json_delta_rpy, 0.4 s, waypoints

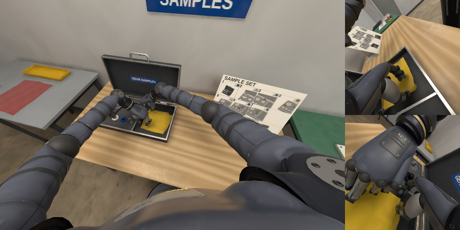R 640 40 56, 1 1 -100, 44 90 1, 37, tips 15 24 124, 24 69 125, 5 82 127, -10 40 66, -21 39 60. L 539 82 58, 0 0 -100, 45 89 0, 34, tips 15 -22 124, 24 -72 125, 6 -72 125, -10 -40 66, -21 -39 60. Base. Head -13 54. Camera 122 -17 681, 57 -13 -81, -22 -98 0

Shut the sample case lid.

{"right": {"position": {"x": -29.6, "y": -37.1, "z": 66.5}, "rotation": {"roll": -0.5, "pitch": 0.2, "yaw": -2.4}, "grip": 0.32, "thumb": {"thumb_x": -0.3, "thumb_y": -0.8, "thumb_z": -0.2}, "index": {"index_x": -0.1, "index_y": 0.9, "index_z": 0.5}, "middle": {"middle_x": 1.0, "middle_y": -11.9, "middle_z": -1.9}, "ring": {"ring_x": 0.0, "ring_y": 0.1, "ring_z": -0.2}, "little": {"little_x": 0.2, "little_y": 0.0, "little_z": 0.0}}, "left": {"position": {"x": 18.9, "y": -3.2, "z": 91.7}, "rotation": {"roll": -2.6, "pitch": -0.5, "yaw": 7.1}, "thumb": {"thumb_x": -0.1, "thumb_y": -0.1, "thumb_z": 0.0}, "index": {"index_x": 0.0, "index_y": 0.1, "index_z": 0.0}, "middle": {"middle_x": 0.0, "middle_y": -0.6, "middle_z": 0.0}, "ring": {"ring_x": 0.0, "ring_y": -0.1, "ring_z": 0.1}, "little": {"little_x": 0.3, "little_y": 0.0, "little_z": 0.0}}, "base": {"forward": -0.1, "left": 0.0, "turn_left": 0.0}}
